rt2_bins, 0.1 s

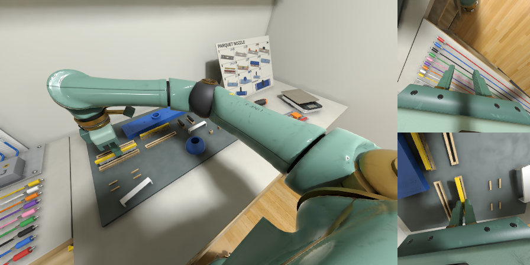R 587 3 58, 1 -1 -100, -100 -1 -1, 7. L 459 355 158, 0 0 -100, -39 92 -1, 43. Base. Head -37 44. Camera 213 -48 403, 57 -43 -70, -60 -80 0

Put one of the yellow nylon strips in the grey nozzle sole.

0 123 113 137 128 128 128 255 128 128 128 128 128 128 155 128 128 128 128 128
